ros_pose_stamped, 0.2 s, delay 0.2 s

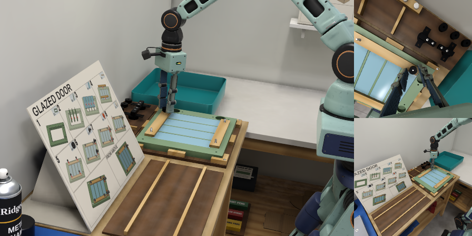R 575 -149 905, 0 0 -100, 72 -70 0, 34. Base. Camera 198 1592 1534, 18 -92 -35, -97 -22 9
pose: {position: {x: 0.5755, y: -0.1495, z: 0.9046}, orientation: {x: 0.921, y: 0.388, z: -0.001, w: 0.002}}
gripper: {position: 0.0339}
base: {forward: 0.0000, left: 0.0000, turn_left: 0.000}

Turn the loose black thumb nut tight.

pose: {position: {x: 0.5754, y: -0.1504, z: 0.9040}, orientation: {x: 0.661, y: 0.751, z: 0.000, w: 0.003}}
